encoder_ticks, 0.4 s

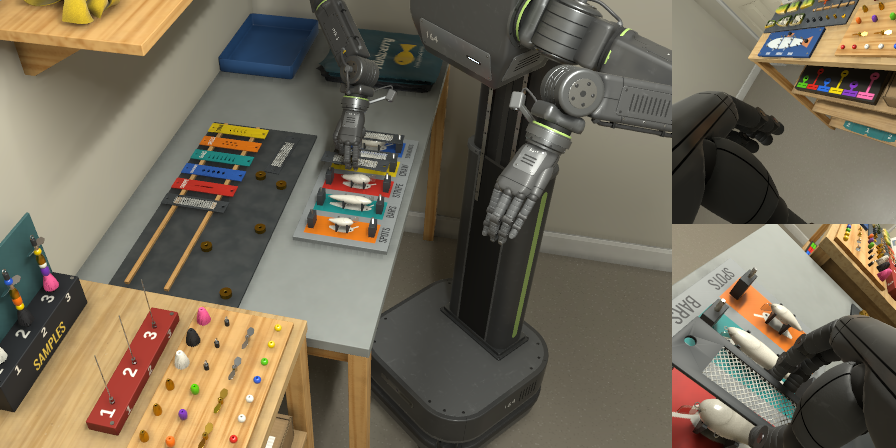R joints 3 74 -74 136 -17 -39 63, 227 -184 911, 1 2 -100, 80 60 2, 33, tips 13 15 104, 20 61 106, 5 61 105, -8 34 48, -18 34 43. L joints 117 104 -102 136 -109 77 -137, 380 389 1221, 0 0 -100, -99 -17 0, 81, tips 13 10 103, 18 -89 104, 3 -90 105, -11 -90 102, -24 -88 86. Torso joints 889. Base. Camera 1077 913 1963, -43 -60 -67, -80 60 -2
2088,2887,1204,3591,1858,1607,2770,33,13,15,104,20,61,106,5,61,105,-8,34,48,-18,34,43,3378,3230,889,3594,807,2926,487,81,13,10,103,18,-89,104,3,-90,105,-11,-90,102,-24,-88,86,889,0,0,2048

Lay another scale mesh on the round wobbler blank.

2083,2862,1186,3564,1825,1608,2785,19,14,29,102,19,55,104,5,55,104,-8,35,47,-18,35,42,3378,3231,889,3595,807,2926,487,81,13,10,103,18,-89,104,3,-90,105,-11,-90,102,-24,-88,86,889,0,0,2048
